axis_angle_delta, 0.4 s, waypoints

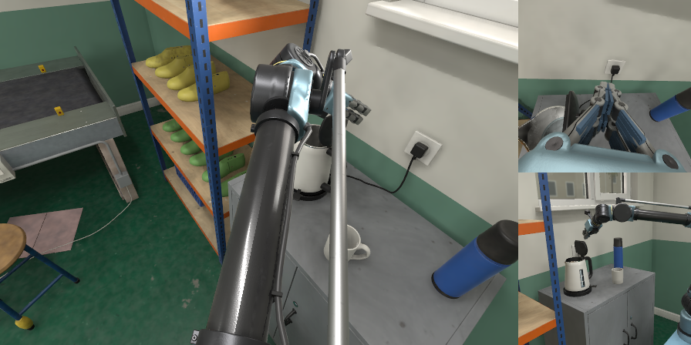R 858 312 346, 82 -23 -53, -26 -96 0, 0. Camera 302 12 704, 44 54 -71, 80 -60 5

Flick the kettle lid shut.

position: 0.1 2.8 -0.3; rotation: 0.21 -0.97 0.14 0.2
